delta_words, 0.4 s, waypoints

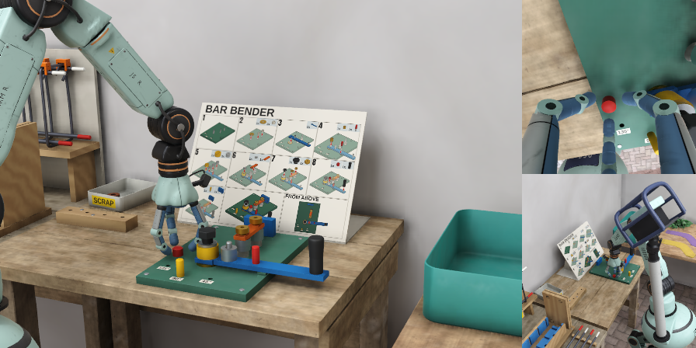R -183 546 1474, 1 100 0, 36 -1 -93, 43, tips 0 -29 146, 26 15 146, -26 15 146. Base. Camera 570, -1 26 96, 100 2 0

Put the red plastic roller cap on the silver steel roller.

R down 6 close 4t500504500i496498500m503498500 B500500500
